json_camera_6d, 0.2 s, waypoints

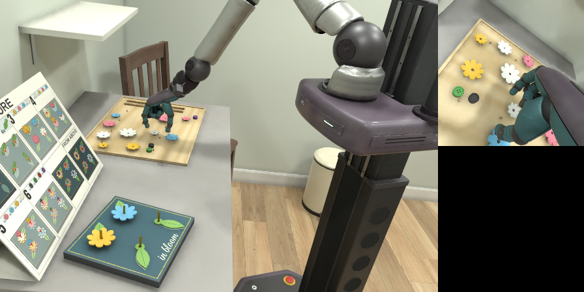R -199 -64 1233, -11 87 47, -97 -19 13, 35, tips 15 12 124, 15 81 125, 7 43 74, -10 40 66, -21 39 59. Base. Camera 1429, 11 -87 -48
{"arm": {"position": [-0.199, -0.064, 1.233], "rotation": [-0.204, 0.448, -0.871, -0.973, -0.191, 0.129], "gripper": 0.035, "thumb": [0.015, 0.012, 0.124], "index": [0.015, 0.081, 0.125], "middle": [0.007, 0.043, 0.074], "ring": [-0.010, 0.040, 0.066], "little": [-0.021, 0.039, 0.059]}, "base": [0.000, 0.000, 0.000]}

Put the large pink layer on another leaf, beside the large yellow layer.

{"arm": {"position": [-0.192, -0.114, 1.341], "rotation": [-0.210, 0.447, -0.869, -0.971, -0.198, 0.132], "gripper": 0.036, "thumb": [0.015, 0.012, 0.124], "index": [0.015, 0.081, 0.125], "middle": [0.007, 0.043, 0.074], "ring": [-0.010, 0.040, 0.065], "little": [-0.021, 0.039, 0.059]}, "base": [0.000, -0.001, 0.000]}
